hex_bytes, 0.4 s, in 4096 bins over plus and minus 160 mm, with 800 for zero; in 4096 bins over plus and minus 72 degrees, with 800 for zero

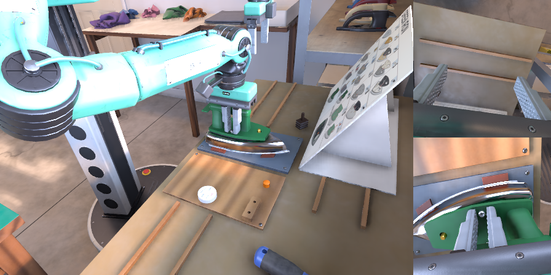R 23 387 572, -2 100 0, -87 -2 49, 14. L 128 267 828, -1 100 0, 48 0 88, 91. Base. Camera 1254, -6 58 81, 99 11 0

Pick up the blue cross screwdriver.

7FE80079B800800800CAC8008008008008008002BD800800800
